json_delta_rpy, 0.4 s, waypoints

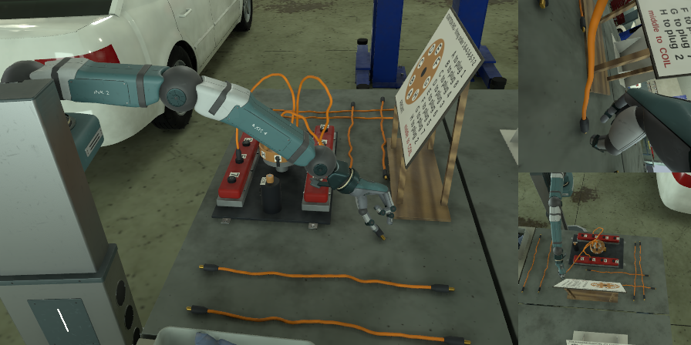R 15 -792 898, -39 -28 -88, 47 -88 7, 16, tips 15 25 124, 15 69 125, 6 43 74. Base. Camera -894 -568 1660, 84 7 -55, 3 -100 -7

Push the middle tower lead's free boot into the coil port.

{"arm": {"position": {"x": 6.2, "y": 5.8, "z": -5.4}, "rotation": {"roll": 1.0, "pitch": -1.1, "yaw": -0.5}, "thumb": {"thumb_x": -0.3, "thumb_y": 0.3, "thumb_z": 0.0}, "index": {"index_x": -0.1, "index_y": -0.4, "index_z": 0.0}, "middle": {"middle_x": 0.2, "middle_y": 0.4, "middle_z": -0.5}}}
